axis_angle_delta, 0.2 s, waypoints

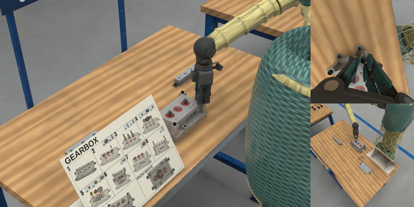R 517 -333 94, 0 0 -100, -68 73 0, 17. Base. Camera -147 1079 1242, 43 -68 -60, -85 -52 -2

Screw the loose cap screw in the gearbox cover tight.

position: 0.0 0.0 0.0; rotation: 0.00 0.00 1.00 25.0
base: 0.0 0.0 0.0
